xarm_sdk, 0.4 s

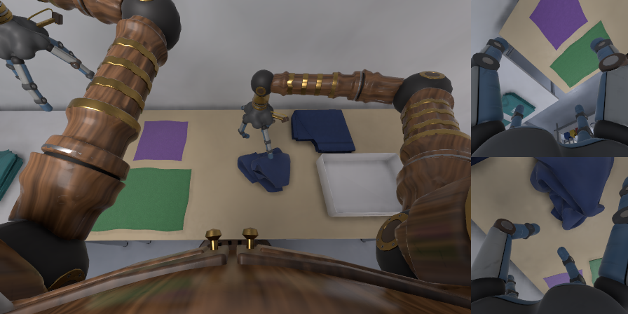R 610 -111 978, 0 0 -100, -35 94 0, 60, tips 0 -40 178, 146 0 157, 0 40 179, -146 0 158. L 626 548 1275, 0 0 -100, 0 -100 0, 195, tips 0 110 179, 110 0 179, 0 -110 179, -110 0 179. Base. Camera 103 -2 1704, 46 -1 -89, -3 -100 0
right.set_servo_cartesian([609.6, -111.2, 978.0, -179.8, -0.3, -159.2])
right.set_gripper_position(262)
right.move_thumb(0.0, -40.2, 178.5)
right.move_index(146.1, 0.0, 157.3)
right.move_middle(0.0, 39.5, 178.7)
right.move_ring(-145.8, 0.0, 157.5)
left.set_servo_cartesian([625.9, 547.9, 1275.0, 180.0, 0.1, 0.0])
left.set_gripper_position(850)
left.move_thumb(0.0, 109.7, 178.9)
left.move_index(109.7, 0.0, 178.8)
left.move_middle(0.0, -109.8, 178.8)
left.move_ring(-109.8, 0.0, 178.8)
base.move(0.0, 0.0, 0.0)

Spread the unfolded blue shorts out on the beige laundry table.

right.set_servo_cartesian([601.4, -111.0, 942.7, -179.9, -0.3, -157.0])
right.set_gripper_position(263)
right.move_thumb(0.0, -41.0, 178.4)
right.move_index(146.9, 0.0, 157.4)
right.move_middle(0.0, 39.7, 178.9)
right.move_ring(-145.7, 0.0, 157.2)
left.set_servo_cartesian([625.9, 548.0, 1274.9, 180.0, 0.1, -0.1])
